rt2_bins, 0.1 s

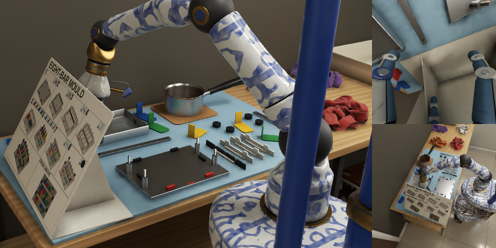R 574 274 116, 2 27 -96, -57 80 21, 142, tips 0 -82 147, 71 41 147, -71 41 146. Base. Camera -595 789 701, 74 -53 -41, -57 -82 4

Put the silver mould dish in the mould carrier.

0 129 129 128 128 128 128 0 128 128 128 128 128 128 128 128 128 128 128 128
